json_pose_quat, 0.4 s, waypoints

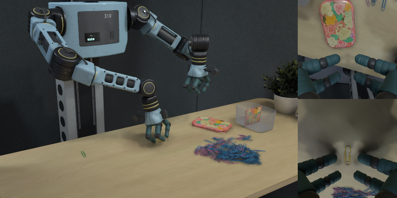R 496 39 0, 27 16 -95, -50 87 0, 32, tips 19 -24 108, 19 24 108, -19 19 109, -19 -19 109. L 449 269 135, 0 0 -100, 21 -98 0, 22, tips 19 20 109, 19 -19 109, -19 -19 109, -19 19 109. Camera 1370 -703 554, -75 58 -32, 61 79 1
{"right": {"position": [0.496, 0.039, 0.000], "rotation": [0.151, -0.255, 0.954, 0.041], "gripper": 0.032, "thumb": [0.019, -0.024, 0.108], "index": [0.019, 0.024, 0.108], "middle": [-0.019, 0.019, 0.109], "ring": [-0.019, -0.019, 0.109]}, "left": {"position": [0.449, 0.269, 0.135], "rotation": [0.001, -0.995, -0.104, 0.000], "gripper": 0.022, "thumb": [0.019, 0.020, 0.109], "index": [0.019, -0.019, 0.109], "middle": [-0.019, -0.019, 0.109], "ring": [-0.019, 0.019, 0.109]}}

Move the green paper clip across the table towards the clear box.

{"right": {"position": [0.485, 0.003, 0.032], "rotation": [0.133, -0.207, 0.969, 0.028], "gripper": 0.028, "thumb": [0.019, -0.023, 0.109], "index": [0.019, 0.023, 0.109], "middle": [-0.019, 0.019, 0.108], "ring": [-0.019, -0.019, 0.108]}, "left": {"position": [0.453, 0.238, 0.131], "rotation": [0.001, -0.992, -0.125, 0.002], "gripper": 0.023}}
